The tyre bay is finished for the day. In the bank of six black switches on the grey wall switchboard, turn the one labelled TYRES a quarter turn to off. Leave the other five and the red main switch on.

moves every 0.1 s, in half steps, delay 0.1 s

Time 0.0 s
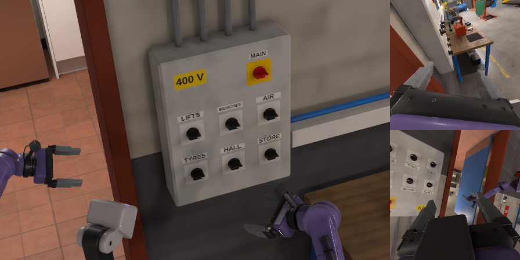C534 R516783564436541565446536424094e552807458 L392787629591532525510543410094e310829565

hold
R502506511504500498500
R504516532509502491493
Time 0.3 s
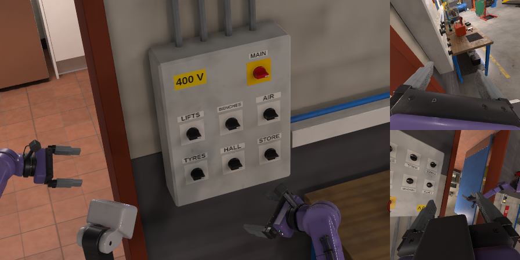C534 R516783564436541565446537424094e552807458 L392787629591532525510543410094e310829565

R506532559515504486500
R505544585523504479495
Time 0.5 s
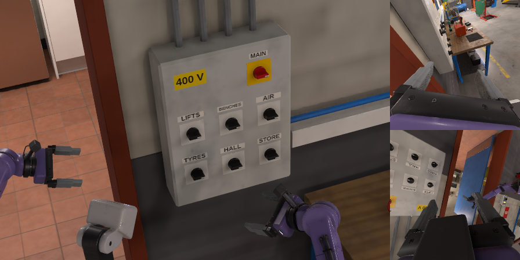C534 R517785568438540567447541426087e552806460 L392787629591532525510543410094e310829565

R503556604528506476500
R498562615533506472496
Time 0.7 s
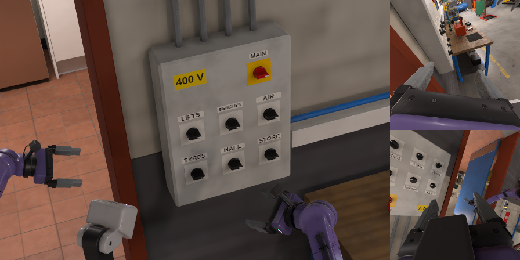C534 R517789576441540570449549429082e553805462 L392787629591532525510543410094e310829565

R492566620537506470500
R485566620537506470495
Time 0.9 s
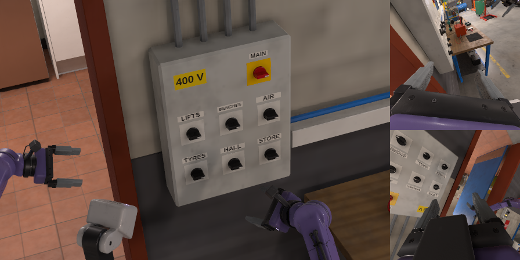C534 R516794586445537575453560435078e553804467 L392787629591532526510542410094e310829565

R478568618537508470500
R472566616537508470495e501494570
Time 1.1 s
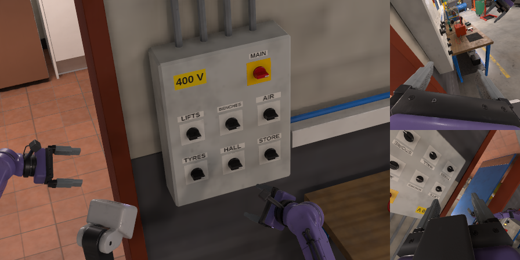C534 R515800596449534579457570443073e553802472 L392787629591532526510542410094e310829565

R462566613538508468500e498494578
R454566610538508468495
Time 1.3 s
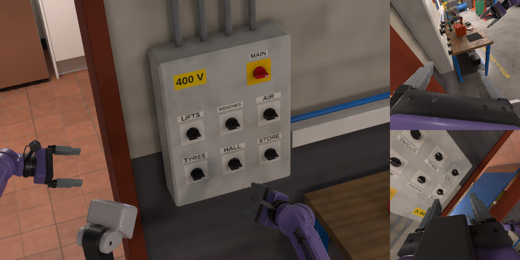C534 R512805605454530583462579451068e553802478 L392787629591532526510542410094e310829565

R447564607538508468500
R442564604537508470495
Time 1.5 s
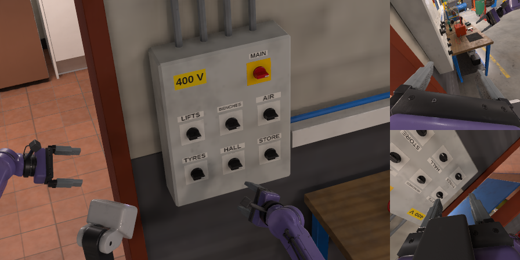C534 R508811614458525587469586460063e552800485 L392787629591532526510542410094e310829565

R434562601537506470500
R428562596537506470496
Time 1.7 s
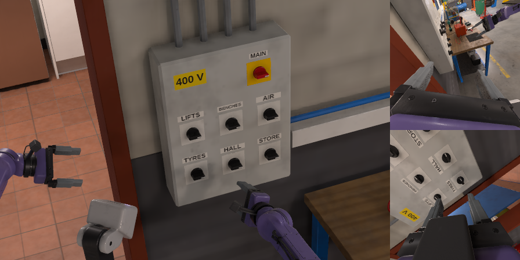C534 R503816623462520590476592469058e549797493 L392787629591532526510542410094e310829565

R423560592537506470500
R421560588536508471497
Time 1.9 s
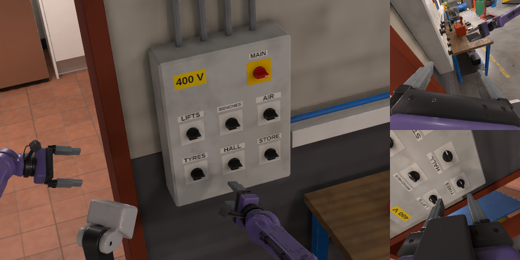C534 R497821630464514592483596479054e543791503 L392787629591532526510542410094e310829565

R422552580532508474500
R429548567528508476500
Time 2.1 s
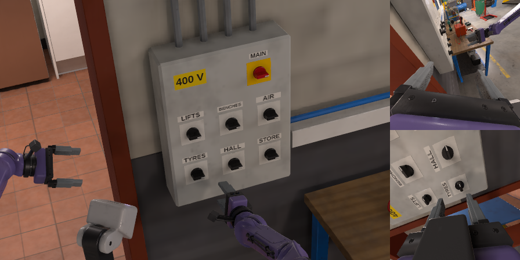C534 R490826638466508594491599489051e535788513 L392787629591532526510542410094e310829565

R441536551523506482500
R457526535517504487500
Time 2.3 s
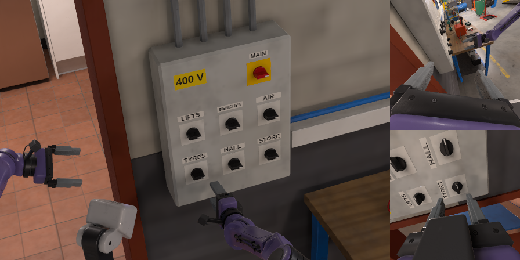C534 R485829642468503595497600496051e529788521 L392787629591532525510542410094e310829565

R473516520510502493500
hold
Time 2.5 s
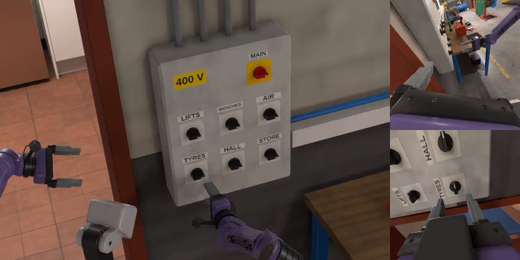C534 R482831645469500595499600499051e526789524 L392787629591532525510542410094e310829565

hold
hold
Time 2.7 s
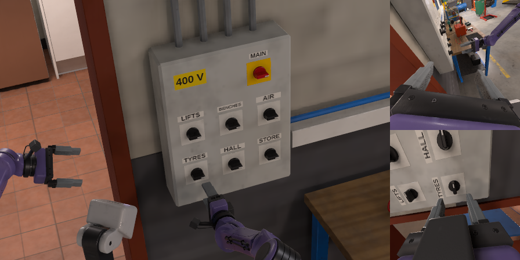C534 R482831645469500595500600500051e525789525 L392787629591532525510542410094e310829565

R498498506
R492498529
R482498556
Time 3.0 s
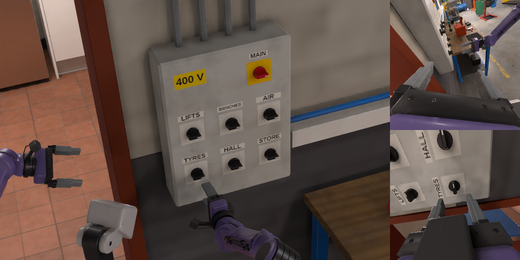C534 R482831645469500595500600500051e524789526 L392787629591532525510542410094e310829565

R473498582
R470500592500502500491
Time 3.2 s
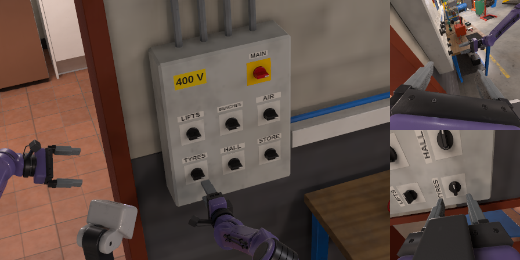C534 R480831650469500595500600500051e521792530 L392787629591532526510543410094e310829565

R472498583
R478500568500502500489
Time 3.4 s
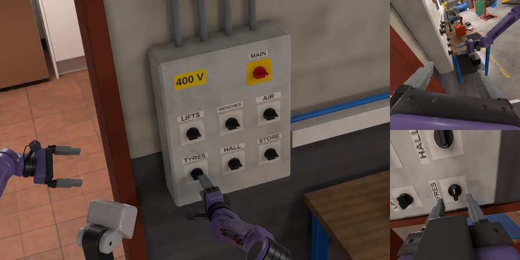C534 R478831658469500595500600500042e517796535 L392787629591532526510542410094e310829565

R484498545
R490500527
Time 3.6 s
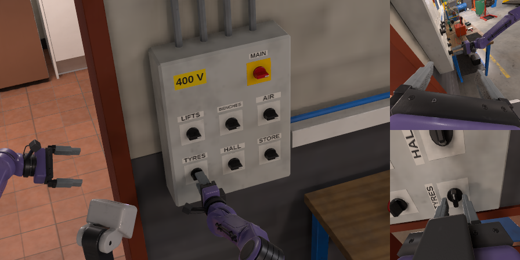C534 R476830664470500595500600500034e515799538 L392787629591532525510542410094e310829565

hold
hold
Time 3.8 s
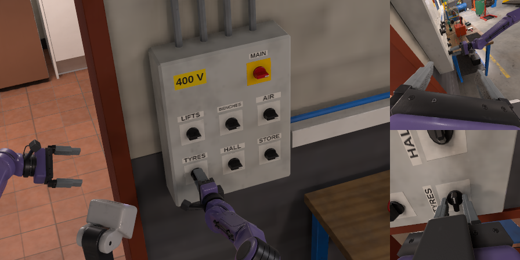C534 R475830666470500595500600500034e513800538 L392787629591532525510542410094e310829565

R502498501
R502498501500500500466
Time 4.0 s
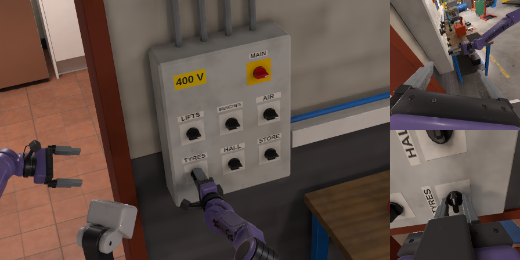C534 R475831666470500595500600500034e513800539 L392787629591532525510542410094e310829565

hold
hold
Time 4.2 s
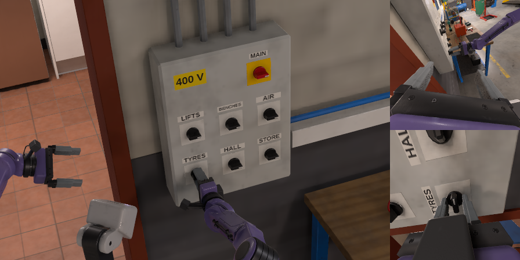C534 R475830666470500595500600500013e513800539 L392787629591532525510542410094e310829565

hold
hold
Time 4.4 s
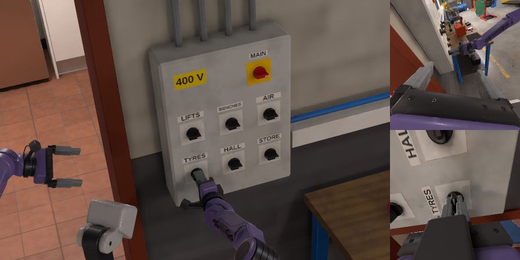C534 R475831666470500595500600500012e513800539 L392787629591532525510542410094e310829565

hold
R500500500508500476500
R500500500516500450500
R500500500527500416500
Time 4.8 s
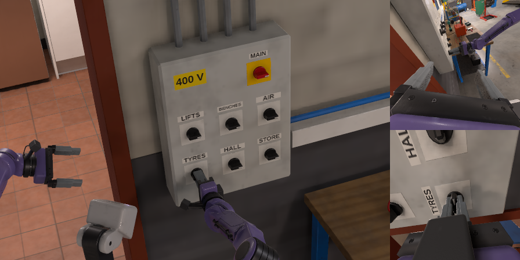C534 R475831666470500595506600502012e512799539 L392787629591532525510542410094e310829565

R500500500534500391500
R500500500539500375500
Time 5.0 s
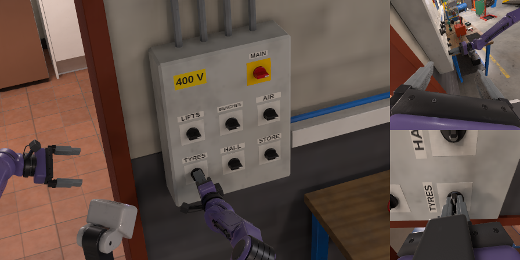C534 R475831666470500595529595510012e508796539 L392787629591532525510542410094e310829565

R500500500540500371500
R500498500540500371500e438474504
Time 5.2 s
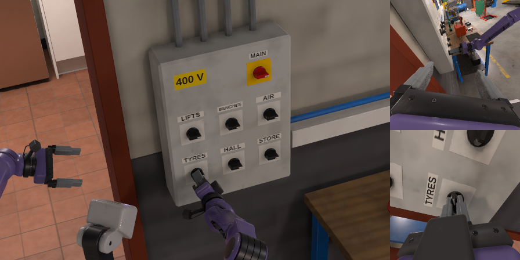C534 R475831666470499595560578520012e503794539 L392787629591532525510542410094e310829565

R500498500538500377500e459484502
R500498500532500392500e477492501
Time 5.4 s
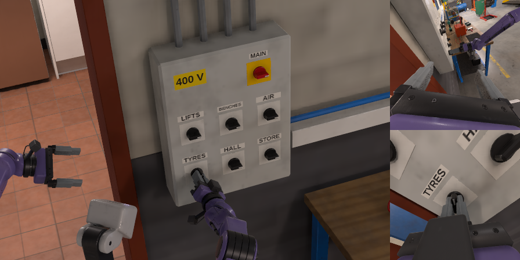C534 R475831666470499595583549527012e499792540 L392787629591532525510542410094e310829565

R500498500526502413500e490496500
R500498500517502443500
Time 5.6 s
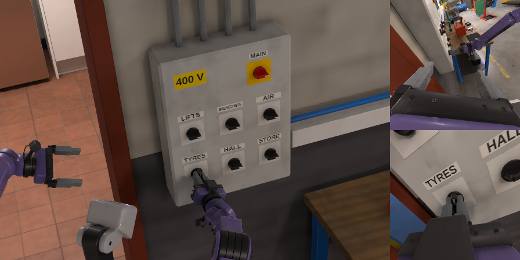C534 R475831666469499595593519530012e498792540 L392787629591532525510542410094e310829565

hold
hold
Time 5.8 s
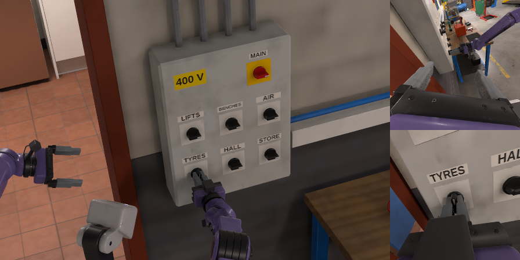C534 R475831666469499595595502531012e497792540 L392787629591532525510542410094e310829565

hold
hold
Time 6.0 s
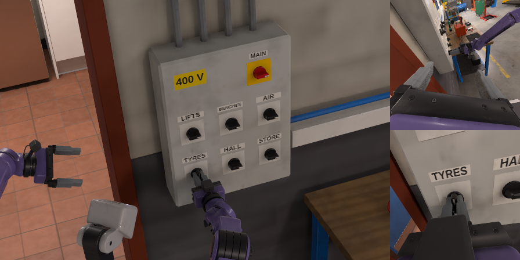C534 R475831666469499595595500531012e497792540 L392787629591532525510542410094e310829565

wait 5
R500496500498502499518
hold
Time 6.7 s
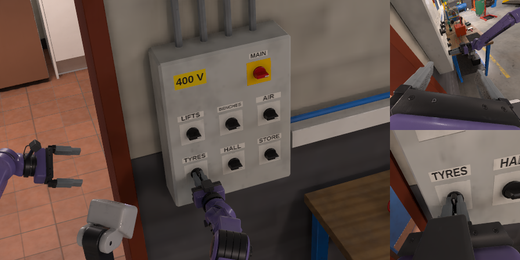C534 R475830666469499595595500531014e497791540 L392787629591532525510542410094e310829565

hold
hold
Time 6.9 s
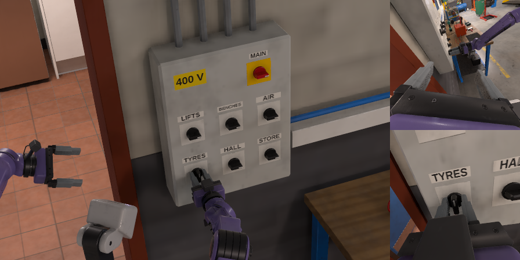C534 R475830666470500595595500530030e497791540 L392787629591532525510542410094e310829565

R504502488500500500530
R511502468
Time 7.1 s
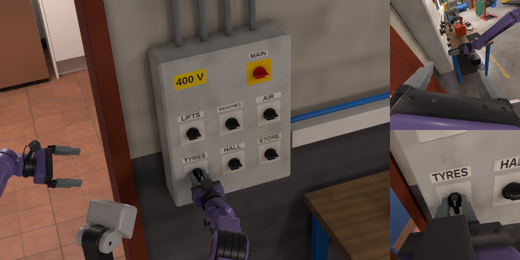C534 R475830666470500595595500530043e497791539 L392787629591532525510542410094e310829565

R521500441500500500532
R529498412
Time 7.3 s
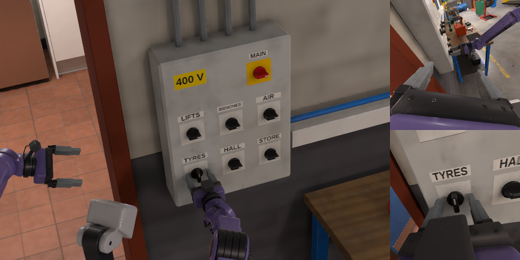C534 R476830664470500595595500530073e498788537 L392787629591532525510542410094e310829565

R534498391500500500506
R536498385
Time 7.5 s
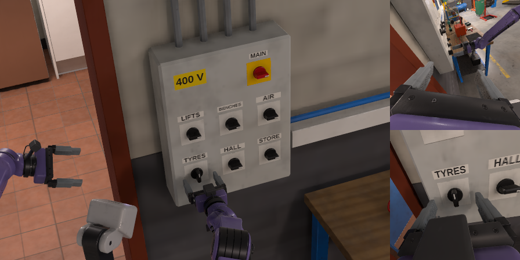C534 R478830657470500595595500530094e500782533 L392787629591532525510542410094e310829565

R532500395
R527500416
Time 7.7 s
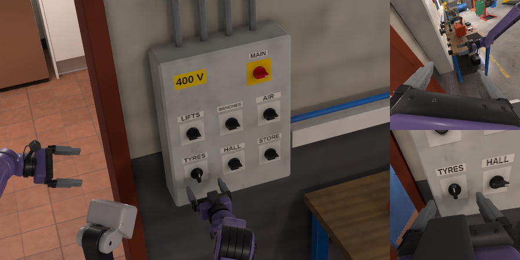C534 R481830647470500596596500530094e502777528 L392787629591532525510542410094e310829565

R517500443
R510500470
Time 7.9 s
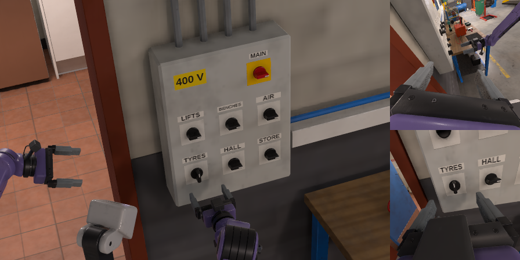C534 R483830640470500596596500530094e503774524 L392787629591532525510542410094e310829565

hold
hold
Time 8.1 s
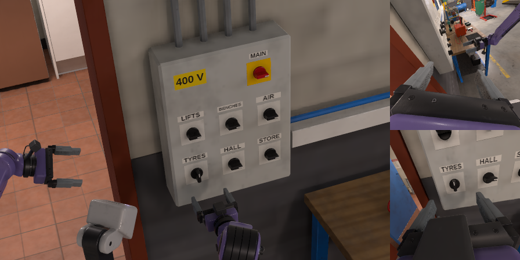C534 R484830638470500595595500530094e503773523 L392787629591532525510542410094e310829565

hold
hold
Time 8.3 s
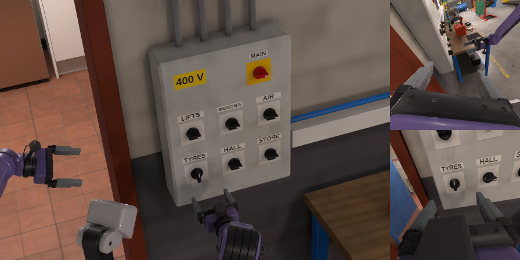C534 R484830638470500595595500530094e504773523 L392787629591532525510542410094e310829565

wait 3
R501502498
hold
hold
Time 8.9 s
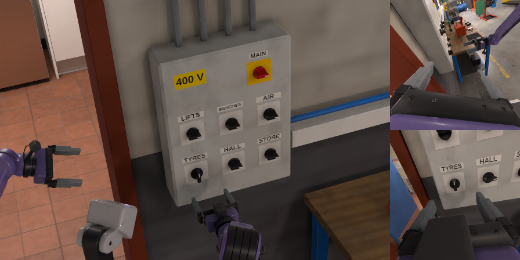C534 R484830638470500595595500530094e504773523 L392787629591532525510542410094e310829565

hold
R500500500
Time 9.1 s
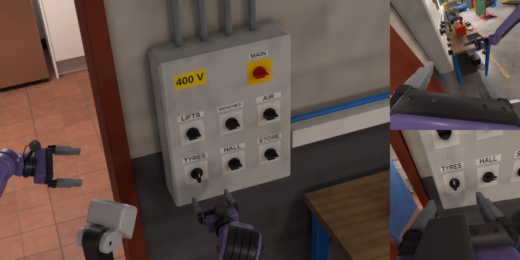C534 R484830637470500595595500530094e504773523 L392787629591532525510542410094e310829565

hold
hold
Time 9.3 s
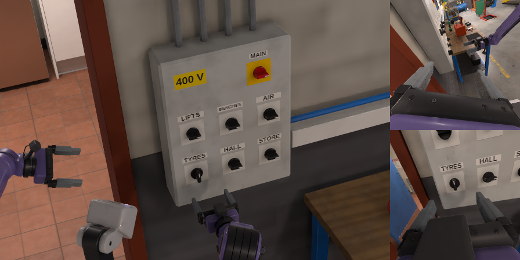C534 R484830638470500595595500530094e504773523 L392787629591532525510542410094e310829565

hold
hold
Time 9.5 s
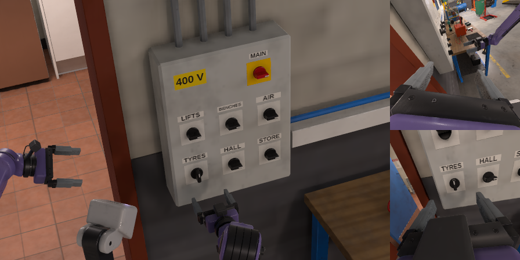C534 R484830638470500595595500530094e504773524 L392787629591532525510542410094e310829565

hold
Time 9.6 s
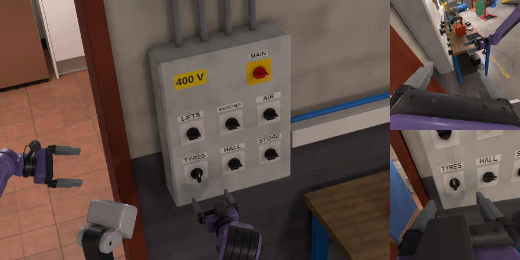C534 R484830638470500595595500530094e504773524 L392787629591532525510542410094e310829565

hold
hold
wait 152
done
